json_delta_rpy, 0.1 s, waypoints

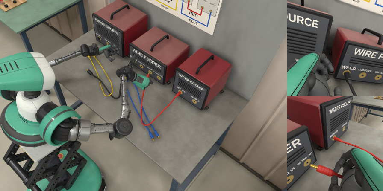R 663 -220 116, 51 19 -84, 28 -96 -5, 0, tips 17 35 107, 19 55 108, 7 45 63, -10 43 56, -22 41 51. L 699 77 113, 31 -76 -57, -95 -26 -16, 25, tips 16 -19 107, 17 -74 108, 6 -44 75, -10 -40 66, -22 -39 60. Base. Camera -186 -925 1398, 47 40 -79, 67 -74 2

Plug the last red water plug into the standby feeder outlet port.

{"right": {"position": {"x": 39.7, "y": -1.4, "z": -79.0}, "rotation": {"roll": 2.3, "pitch": -0.5, "yaw": -19.0}, "thumb": {"thumb_x": 1.2, "thumb_y": 9.3, "thumb_z": -4.6}, "index": {"index_x": 1.7, "index_y": -8.9, "index_z": -5.1}, "middle": {"middle_x": 0.0, "middle_y": 0.0, "middle_z": -0.1}, "ring": {"ring_x": 0.5, "ring_y": -0.4, "ring_z": 0.7}, "little": {"little_x": 0.7, "little_y": -0.2, "little_z": 0.5}}, "left": {"position": {"x": -0.1, "y": -0.1, "z": 0.1}, "rotation": {"roll": 0.2, "pitch": 0.0, "yaw": 0.0}, "grip": 0.25, "thumb": {"thumb_x": 0.4, "thumb_y": -0.3, "thumb_z": -0.4}, "index": {"index_x": -0.5, "index_y": -0.9, "index_z": -0.5}, "middle": {"middle_x": 0.0, "middle_y": 0.5, "middle_z": -0.1}, "ring": {"ring_x": -0.1, "ring_y": -0.1, "ring_z": -0.9}, "little": {"little_x": 0.4, "little_y": -0.2, "little_z": 0.2}}, "base": {"forward": 0.0, "left": -0.3, "turn_left": 0.0}}
